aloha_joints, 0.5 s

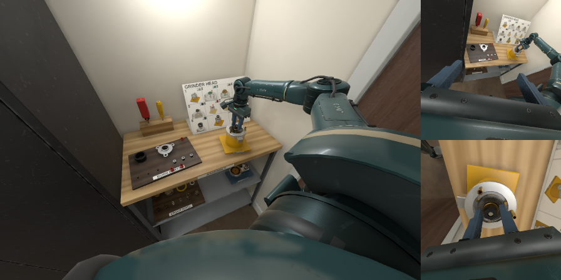R joints 88 68 -101 68 -86 78 -85, 479 -530 134, 0 0 -100, 100 -9 0, 34. L joints 115 64 -41 120 -60 91 44, 295 182 587, 54 -59 -60, -61 -77 21, 110. Torso joints 485. Base. Head -38 42. Camera 95 -52 570, 58 -46 -67, -62 -78 0
[2.002, 1.117, -0.711, 2.101, -1.042, 1.596, 0.769, 1.00, 1.538, 1.185, -1.757, 1.189, -1.504, 1.362, -1.479, 0.31, 0.485, 0.000, 0.000, 0.000, -0.669, 0.732]

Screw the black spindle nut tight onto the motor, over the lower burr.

[2.002, 1.117, -0.711, 2.100, -1.042, 1.596, 0.769, 1.00, 1.506, 1.182, -1.709, 1.177, -1.515, 1.381, -2.385, 0.31, 0.485, 0.000, 0.000, 0.000, -0.669, 0.732]
